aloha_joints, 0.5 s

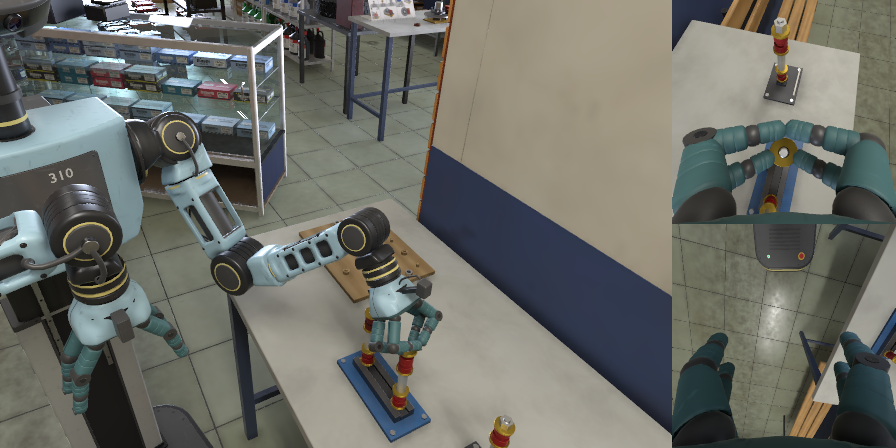R joints 100 19 -83 99 101 -99 -9, 412 -9 292, 0 0 -100, 0 100 0, 112, tips 19 -66 131, 19 66 131, -19 66 131, -19 -66 131. L joints 27 7 19 102 9 -92 73, 594 376 184, 63 1 -78, 1 -100 -1, 0, tips 19 8 105, 19 -6 104, -19 -17 110, -19 17 110. Torso joints 787. Base. Camera 883 -94 802, -60 57 -57, 67 74 3
[0.474, 0.114, 0.339, 1.776, 0.165, -1.609, 1.268, 0.00, 0.019, 0.008, 0.105, 0.019, -0.006, 0.104, -0.019, -0.017, 0.110, -0.019, 0.017, 0.110, 1.740, 0.339, -1.449, 1.727, 1.757, -1.720, -0.159, 1.00, 0.019, -0.066, 0.131, 0.019, 0.066, 0.131, -0.019, 0.066, 0.131, -0.019, -0.066, 0.131, 0.787, 0.000, 0.000, 0.000]

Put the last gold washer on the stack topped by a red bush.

[0.453, 0.107, 0.341, 1.767, 0.165, -1.579, 1.262, 0.25, 0.019, 0.025, 0.109, 0.019, -0.024, 0.110, -0.019, -0.025, 0.109, -0.019, 0.025, 0.110, 1.740, 0.340, -1.450, 1.727, 1.757, -1.720, -0.159, 1.00, 0.019, -0.066, 0.131, 0.019, 0.066, 0.131, -0.019, 0.066, 0.131, -0.019, -0.066, 0.131, 0.787, 0.000, 0.000, 0.000]
